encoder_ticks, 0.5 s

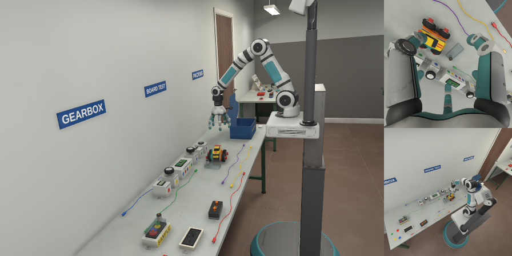R joints 9 21 116 0 43 -82, 524 -71 293, 0 0 -100, 28 96 0, 126, tips 0 -74 149, 66 -21 150, 41 57 150, -41 57 150, -66 -21 150. Torso joints 833. Base. Camera -27 1761 843, 37 -89 -28, -93 -36 -8
2147,2290,3367,2046,2536,1110,126,0,-74,149,66,-21,150,41,57,150,-41,57,150,-66,-21,150,833,0,0,2048

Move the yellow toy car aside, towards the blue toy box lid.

2157,2335,3348,2045,2512,1341,139,0,-78,146,75,-25,146,45,63,146,-45,63,146,-75,-25,146,833,0,0,2048
